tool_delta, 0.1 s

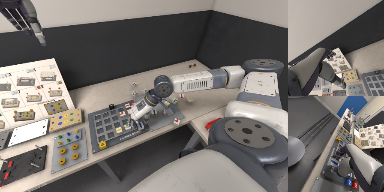R -20 493 294, 0 100 0, -93 0 -35, 24, tips 15 26 125, 24 65 125, 6 65 125, -9 40 59, -21 40 54. L -325 133 394, 0 100 0, 61 0 -79, 96, tips 15 12 123, 21 -106 124, 4 -106 125, -13 -107 122, -28 -104 102. Base. Camera 1428, 0 71 70, 100 0 0

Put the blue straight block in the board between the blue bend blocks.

R450508503500500497485t501508499i500496499m500497499r499501499l500500500 L500499501500500500500 B500500500
